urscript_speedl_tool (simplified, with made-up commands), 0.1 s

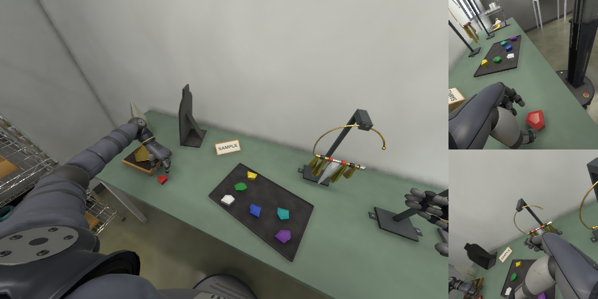R 354 263 100, -83 28 49, 54 16 83, 96, tips 15 -12 123, 21 106 124, 4 106 125, -13 107 122, -28 104 102. L -294 557 428, -9 96 -27, -95 0 31, 31, tips 15 -15 125, 15 -78 126, 6 -44 74, -10 -41 66, -21 -39 59. Base. Camera 619, 0 70 71, 100 0 0

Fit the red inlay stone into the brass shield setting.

right: speedl(in_tool([0.000, 0.000, 0.000, 0.00, 0.00, 0.00]), a=5)
right: rq_move(0)
right: set_thumb([0.000, 0.000, 0.000])
right: set_index([0.000, 0.000, 0.000])
right: set_middle([0.000, 0.000, 0.000])
right: set_ring([0.000, 0.000, 0.000])
right: set_little([0.000, 0.000, 0.000])
left: speedl(in_tool([0.009, 0.003, 0.045, 0.00, 0.00, 0.00]), a=5)
left: rq_move(173)
left: set_thumb([0.000, 0.000, 0.000])
left: set_index([0.000, 0.000, 0.000])
left: set_middle([0.000, 0.000, 0.000])
left: set_ring([0.000, 0.000, 0.000])
left: set_little([0.000, 0.000, 0.000])
set_base([0.000, 0.000, 0.00])
